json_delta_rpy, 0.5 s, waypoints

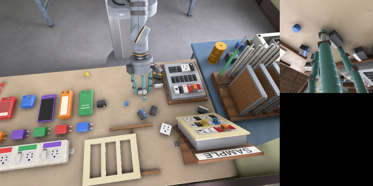R 664 37 28, 38 2 -93, -93 0 -38, 67. Base. Camera 1080 -36 773, -49 7 -87, 13 99 1

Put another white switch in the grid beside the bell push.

{"arm": {"position": {"x": 3.1, "y": -1.1, "z": -4.2}, "rotation": {"roll": -0.9, "pitch": 29.1, "yaw": -0.2}}, "base": {"forward": 0.0, "left": -0.2, "turn_left": 0.0}}
